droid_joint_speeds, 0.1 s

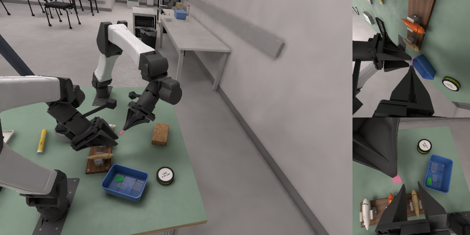R joints 86 -17 134 67 126 -102, 206 -127 112, 58 -10 -81, 11 -98 19, 32. L joints 49 33 69 69 40 -24, 237 -88 132, -51 -58 -64, 78 0 -62, 0. Camera 325 -536 567, 14 75 -64, 99 -9 11

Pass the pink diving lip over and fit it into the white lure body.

[0.00, 0.00, 0.00, 0.00, 0.00, 0.00, 0.58, -0.30, -0.52, 1.01, 0.12, -0.09, -0.36, 1.00]
